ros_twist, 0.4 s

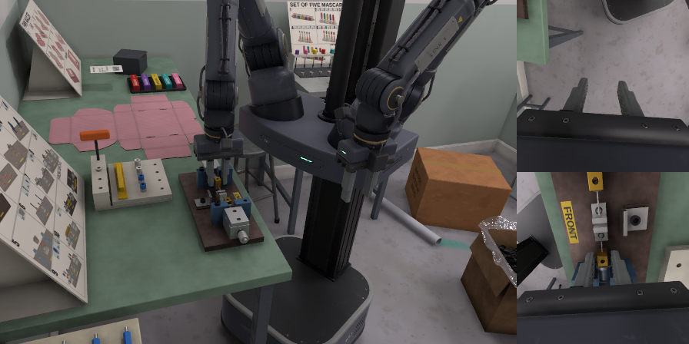R 382 -61 51, 0 -1 -100, 88 -48 0, 23. L 308 274 146, 0 0 -100, -92 40 0, 44. Base. Camera 1020 579 633, -67 -53 -52, -66 75 7

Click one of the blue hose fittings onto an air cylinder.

right_twist: {linear: {x: 0.000, y: 0.000, z: 0.081}, angular: {x: 0.00, y: 0.00, z: 0.00}}
right_gripper: {position: 0.023}
left_twist: {linear: {x: 0.000, y: 0.000, z: 0.000}, angular: {x: 0.00, y: 0.00, z: 0.00}}
left_gripper: {position: 0.044}
cmd_vel: {linear: {x: 0.000, y: 0.000}, angular: {z: 0.000}}
